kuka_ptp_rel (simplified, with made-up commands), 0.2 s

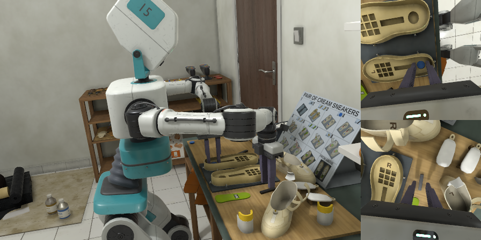R joints 93 38 -104 96 -89 77 -133, 477 -178 53, 0 0 -100, 20 -98 0, 34. L joints 86 29 -98 122 81 -84 5, 329 77 51, 0 0 -100, -100 -1 0, 34. Torso joints 255. Base. Camera 83 -1161 635, 9 95 -29, 99 -12 -10

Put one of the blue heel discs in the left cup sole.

L: PTP_REL {A1 2.57, A2 1.62, A3 2.65, A4 1.53, A5 4.00, A6 -2.10, A7 -1.62}
